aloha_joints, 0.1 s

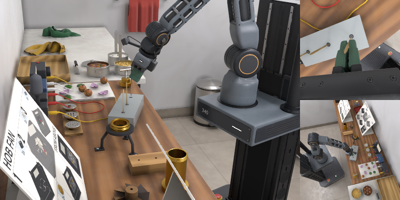R joints 23 5 129 153 -26 51, 416 -195 132, 27 -34 -90, -78 -62 -1, 2. Torso joints 484. Base. Camera 1089 912 576, -52 -77 -38, -84 55 3
[0.408, 0.086, 2.246, 2.663, -0.451, 0.889, 0.03, 0.484, 0.000, 0.000, 0.000]

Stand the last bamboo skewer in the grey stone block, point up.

[0.407, 0.087, 2.249, 2.659, -0.443, 0.895, 0.00, 0.484, 0.000, 0.000, 0.000]
